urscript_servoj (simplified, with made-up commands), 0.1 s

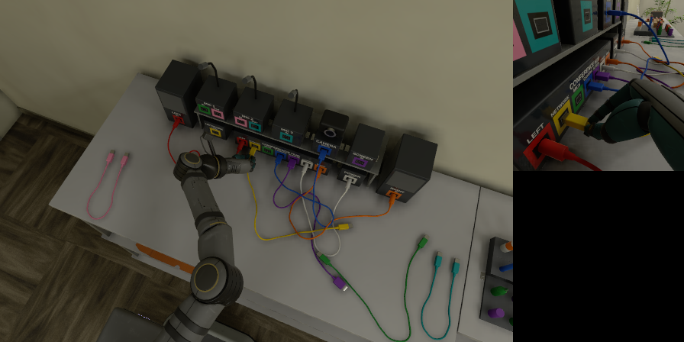R joints -157 -76 -109 74 54 -85 -18, 684 22 34, 71 0 -70, 0 -100 0, 0, tips 12 33 105, 13 47 106, 5 37 55. Torso joints 494. Base. Camera 237 -194 1000, 39 17 -91, 37 -93 -1
servoj([-2.7453, -1.3187, -1.9098, 1.2857, 0.9395, -1.4783, -0.3097])
rq_move(255)
set_thumb([0.012, 0.033, 0.105])
set_index([0.013, 0.047, 0.106])
set_middle([0.005, 0.037, 0.055])
set_torso([0.494])
set_base([0.000, 0.000, 0.0000])

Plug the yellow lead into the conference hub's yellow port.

servoj([-2.7676, -1.3314, -1.9145, 1.2404, 0.9360, -1.4647, -0.3263])
set_thumb([0.014, 0.043, 0.102])
set_index([0.015, 0.038, 0.103])
